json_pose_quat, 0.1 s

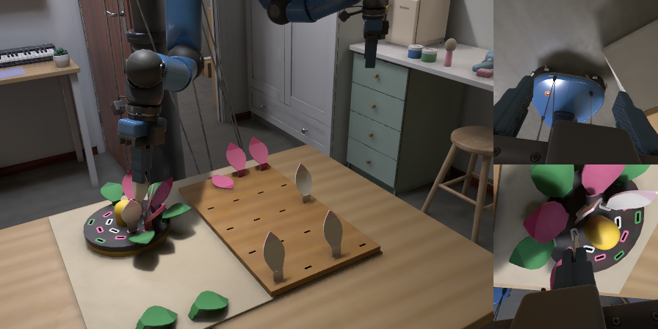R 88 -650 110, -9 -23 -97, -33 -91 24, 3. L 571 22 191, 0 0 -100, 0 -100 0, 94. Base. Camera 488 -1477 581, -18 87 -45, 98 19 -3
{"right": {"position": [0.088, -0.650, 0.110], "rotation": [0.119, 0.978, -0.172, -0.023], "gripper": 0.003}, "left": {"position": [0.571, 0.022, 0.191], "rotation": [0.001, -1.000, 0.000, -0.001], "gripper": 0.094}, "base": [0.000, 0.000, 0.000]}

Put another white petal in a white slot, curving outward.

{"right": {"position": [0.088, -0.651, 0.103], "gripper": 0.004}, "left": {"position": [0.572, 0.022, 0.190]}}
